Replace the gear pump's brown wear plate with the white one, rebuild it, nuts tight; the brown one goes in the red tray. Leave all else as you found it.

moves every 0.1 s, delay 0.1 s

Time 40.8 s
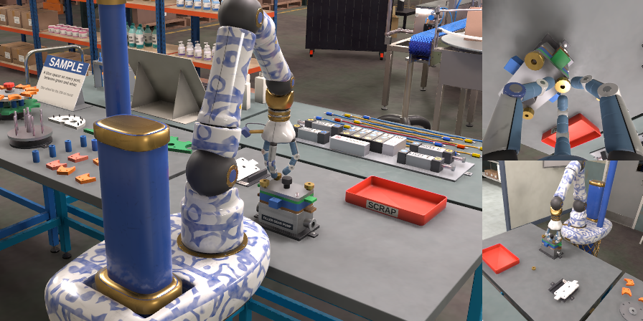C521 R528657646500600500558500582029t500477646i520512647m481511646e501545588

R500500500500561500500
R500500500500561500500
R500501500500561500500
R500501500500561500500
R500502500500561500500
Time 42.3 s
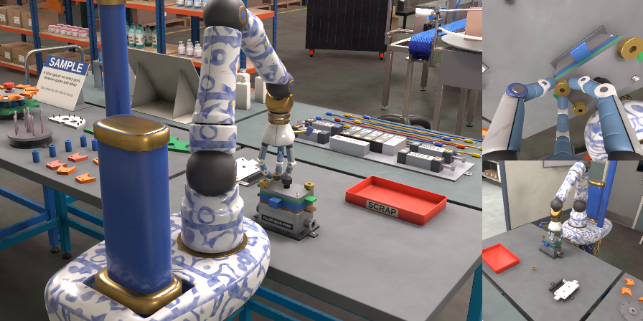C521 R528659646500600500482500402023t500479647i516509647m483510647e493546593

R500500500500450500500t500511496i489493493m513493493
R501500500500442500500t500512495i486491491m517493491
R500499500500440501500
R500499500500440501500i486491492
R500499500500440500500
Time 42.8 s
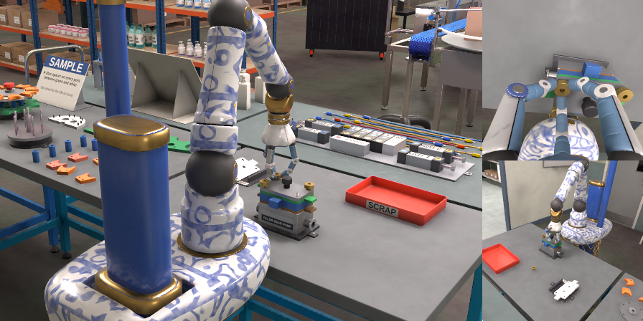C521 R528659646500600499568500427020t500482646i515509645m484508646e497545592

R500499500500440500500
R500499500500440501500
R500499500500440501500
R500499500500440500500
R500499500500440500500m517495492
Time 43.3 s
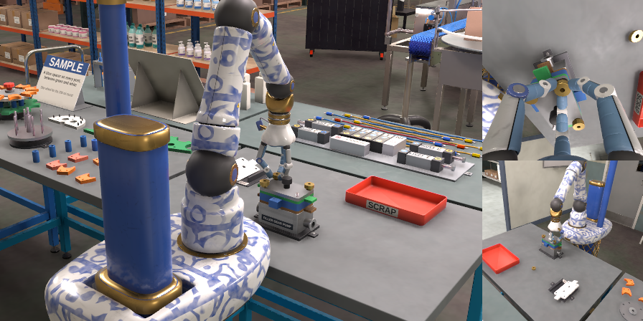C521 R528659646500600500597500526020t500482646i515509645m484508646e500545590

R500499500500440500500
R500499499500441501500
R500499500500440501500
R500499500500440500500
R500499500501440500500
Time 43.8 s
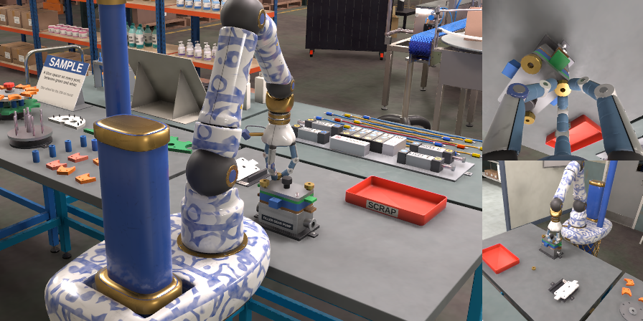C521 R528659646500600499522501598020t500482646i515509646m485509646e503545588

R500499500500441500500
R500499500500441500500
R500499500500440500500
R500499499500440500500
R500499500500440500500
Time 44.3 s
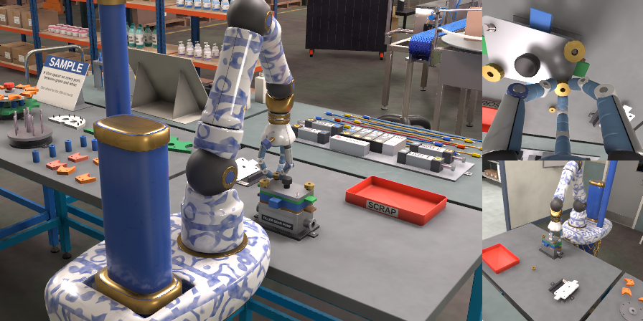C521 R528659646500600500424500565020t500482646i515509646m485509646e507545587

R499499500500440500500
R500499499501440500500
R500499500501440501500
R500499500500441500500
R500499500500443500500t500508496i488494494m512496494
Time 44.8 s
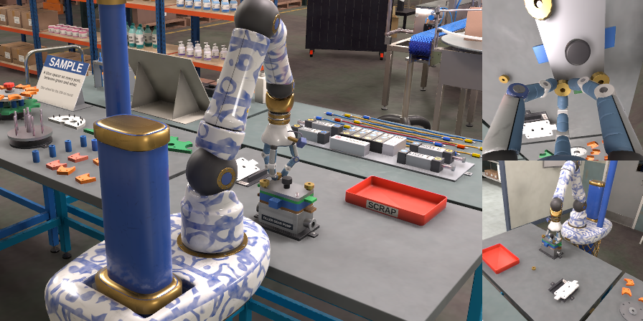C521 R528659646500600500407500463020t500482646i515509646m485509646e512546585

R500499500501457500500t500503499i496498498m504498498
R500499500501474500500t500499500i501500500m499500500
R500499500500488500500t500498500i501500500m499501500
Rt500498500i502500500m499501500
Rt500498500
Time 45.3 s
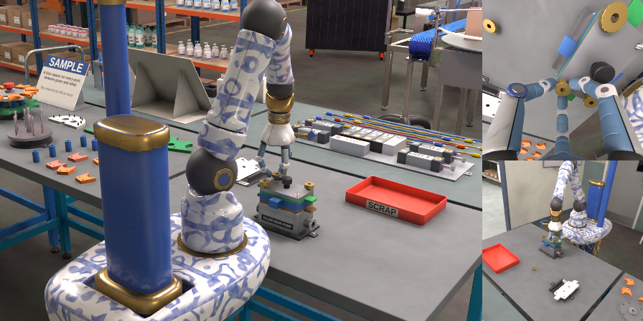C521 R528659646500600500441500420024t500480646i517511646m483510646e514547584

Rt500499500
R500500499500504500500
R500499499500524500500
R500498500500547500500
R500498500500559500500
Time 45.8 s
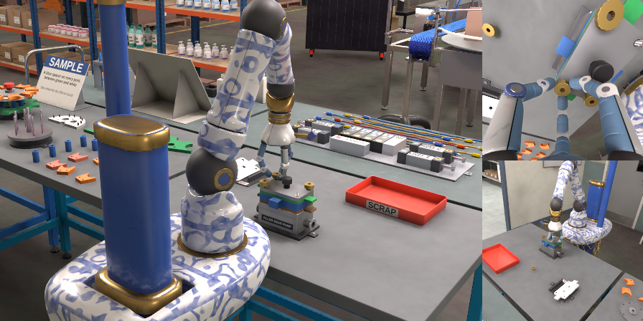C521 R528658646500600500424500435026t500479646i518510646m482510646e512546584

R500498500499561500500i501501500m499501500
R500497500499561500500
R501497500500561500500
R500498500500561500500t500499500
R500498500499561500500i501500500m499500500
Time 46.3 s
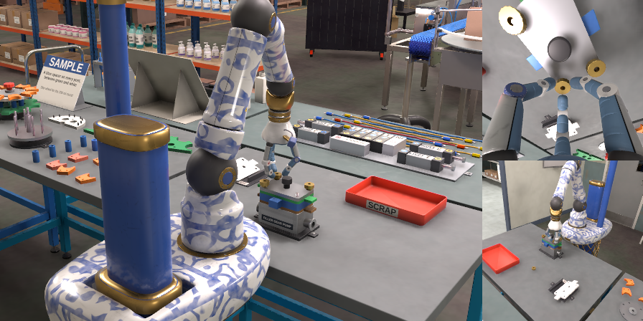C521 R528657646500600500408500539027t500479646i519511646m481511646e507545585

R500498500499561500500t500498500
R500498500500561500500t500499501
R500499499500561500500t500499501
R500499500500561500500
R501500500499561500500
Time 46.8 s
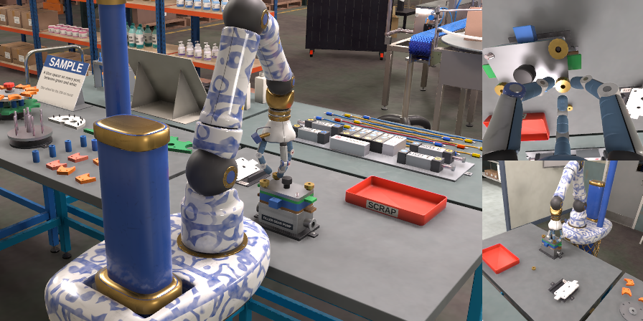C521 R528656646500600500494500600029t500477647i519511646m480511646e503545587

R500500500500561500500
R500500500500561500500
R500500499500561500500
R500500500500561500500
R501500500500561500500
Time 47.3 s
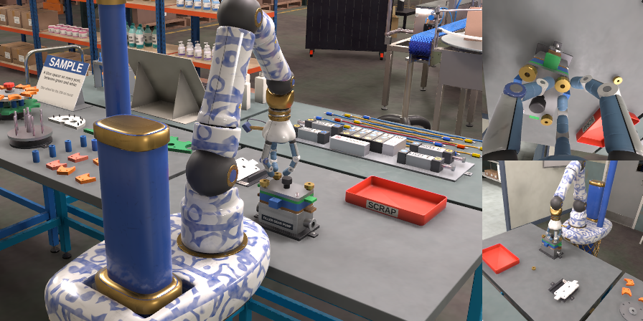C521 R528656646500600500587500550029t500477647i519511646m480511646e500545588

R500500500500561500500
R500501499500561500500
R500502500500561500500
R500502500500561500500
R500502500500561499500
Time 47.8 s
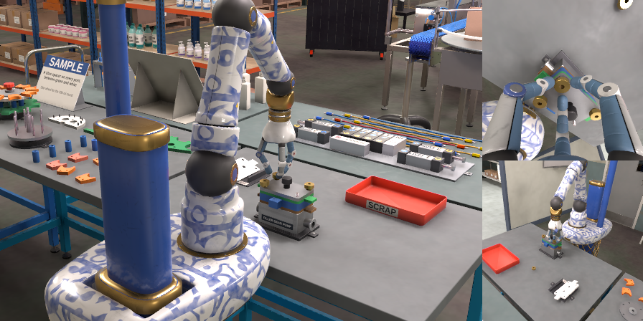C521 R528657646500600500583500444029t500477647i519511646m480511646e497545590

R500502499500561499500
R500502500500561500500
R500502500500558500500t500503500i498499500m502499500
R501502500500544500500t500505500i496498500m504498500
R500501500500526500500t500505500
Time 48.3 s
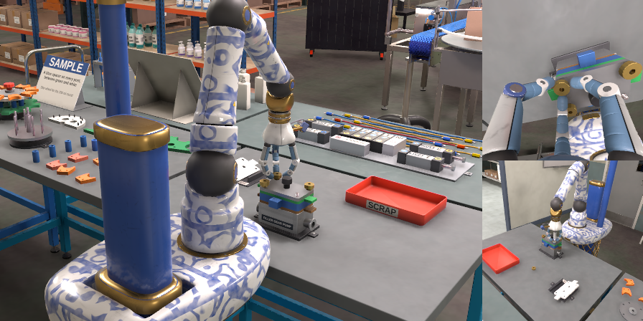C521 R528658646500600500491500400027t500478647i519511646m481511646e494545592

R500501500500505500500t500503500i496498500m504498500
R500500500500487500500i498499500m501499499
R500500499500466500500t500506497i495497497m506496497
R500500499500448500500t500510495i490494494m512493494
R500500500500440500500t500511495i489494494m513493494
